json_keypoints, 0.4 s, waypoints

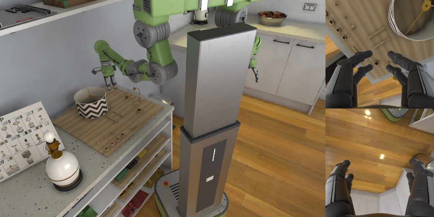R 233 -543 943, 0 0 -100, 71 71 0, 126, tips 18 -74 147, 18 74 147, -18 74 147, -18 -74 147. L 458 337 999, -3 -3 -100, 100 -4 -3, 32, tips 18 24 147, 18 -24 147, -18 -24 147, -18 24 147. Base. Camera -762 535 1734, 72 -32 -61, -42 -90 -3
{"right": {"points": [232.9, -543.1, 1063.4, 181.0, -594.3, 943.4, 284.3, -491.0, 943.5], "thumb": [18.4, -73.8, 146.7], "index": [18.4, 73.7, 146.7], "middle": [-18.4, 73.7, 146.7], "ring": [-18.4, -73.7, 146.7]}, "left": {"points": [462.1, 340.3, 1118.7, 484.7, 336.0, 998.0, 432.3, 338.1, 999.5], "thumb": [18.5, 24.3, 147.1], "index": [18.4, -24.1, 146.8], "middle": [-18.4, -24.1, 146.7], "ring": [-18.4, 24.0, 146.6]}, "base": [0.0, 0.0, 0.000]}

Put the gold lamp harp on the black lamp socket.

{"right": {"points": [233.0, -543.3, 1063.2, 181.2, -594.5, 943.1, 284.4, -491.1, 943.3], "index": [18.4, 73.6, 146.7], "middle": [-18.4, 73.6, 146.7], "ring": [-18.4, -73.6, 146.7]}, "left": {"points": [514.0, 205.0, 1075.3, 534.0, 194.9, 954.6, 483.6, 208.8, 956.4], "index": [18.4, -24.4, 146.9], "middle": [-18.4, -23.5, 146.0], "ring": [-18.4, 24.3, 146.7]}, "base": [0.0, -0.1, 0.000]}
